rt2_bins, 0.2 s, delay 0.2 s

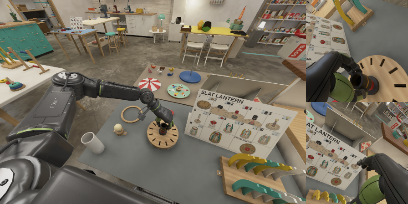R 350 -342 1196, 1 0 -100, 97 -25 1, 96, tips 15 -12 123, 21 106 124, 4 106 125, -13 107 122, -28 104 102. L 413 54 903, 2 0 -100, 5 100 0, 29, tips 18 -22 124, 24 -67 125, 6 -64 125, -10 -43 56, -22 -42 51. Base. Head 17 46. Camera 99 23 1422, 67 21 -72, 30 -96 0

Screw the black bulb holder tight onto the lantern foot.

0 128 128 128 128 128 128 0 128 128 128 128 128 128 128 128 128 128 128 128 128 128 128 128 128 128 128 128 128 174 131 141 130 129 121 130 128 122 130 128 128 128 128 128 128 128 128 128 128 128
